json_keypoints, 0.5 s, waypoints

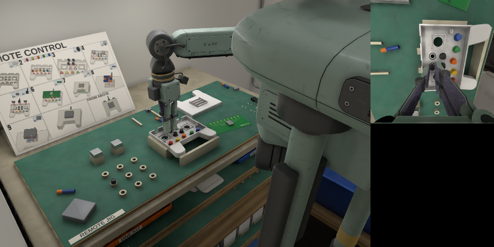R 594 76 67, -7 -1 -100, -99 -15 7, 11. Base. Camera -83 432 551, 72 -44 -53, -53 -85 -1
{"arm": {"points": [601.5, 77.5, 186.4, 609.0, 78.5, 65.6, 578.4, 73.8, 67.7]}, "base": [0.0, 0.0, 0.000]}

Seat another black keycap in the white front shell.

{"arm": {"points": [600.6, 77.6, 183.4, 607.0, 78.5, 62.7, 578.4, 74.1, 64.6]}}
